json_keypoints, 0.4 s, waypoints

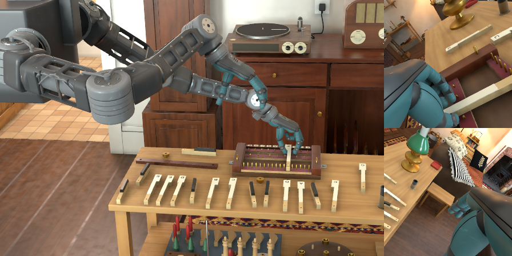R 587 -60 406, 0 0 -100, 100 0 0, 96, tips 15 -12 123, 21 106 124, 4 106 125, -13 107 122. L 708 415 45, 11 -7 -99, -99 -6 -10, 18, tips 15 -30 125, 24 -63 125, 6 -63 126, -10 -41 65. Base. Camera 768 -1673 1019, -18 90 -39, 98 18 -4
{"right": {"points": [586.9, -60.4, 526.1, 528.9, -60.4, 406.2, 644.9, -60.4, 406.1], "thumb": [14.9, -12.0, 123.1], "index": [21.1, 105.6, 124.2], "middle": [3.9, 106.3, 125.3], "ring": [-12.6, 106.7, 121.6]}, "left": {"points": [694.5, 422.7, 164.3, 688.7, 413.8, 43.2, 726.4, 416.1, 47.2], "thumb": [15.3, -30.0, 124.6], "index": [24.0, -63.0, 125.5], "middle": [6.4, -62.9, 125.6], "ring": [-9.8, -40.5, 65.0]}, "base": [0.0, 0.0, 0.000]}

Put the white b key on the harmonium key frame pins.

{"right": {"points": [586.9, -60.3, 526.2, 528.9, -60.3, 406.2, 644.9, -60.4, 406.2]}, "left": {"points": [687.0, 412.3, 196.2, 680.0, 403.3, 75.0, 720.2, 405.7, 79.3], "thumb": [15.3, -29.0, 124.6], "index": [24.0, -64.0, 125.5], "middle": [6.4, -64.9, 125.6], "ring": [-9.8, -40.0, 66.1]}, "base": [-0.1, 0.0, 0.000]}
